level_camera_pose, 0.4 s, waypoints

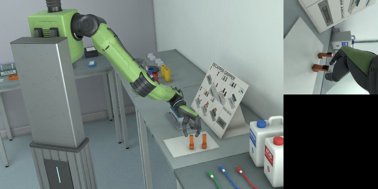R 145 903 1592, -17 69 -70, 97 -3 -26, 18, tips 15 24 124, 15 71 126, 6 43 74, -10 40 66. Base. Camera 979, -4 39 92, 100 10 0
R536726648483569430597497474018t500500500i500500500m500500500r500500500 B500500500

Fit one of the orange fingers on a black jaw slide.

R536730648482571432596500474007t500508500i500491500
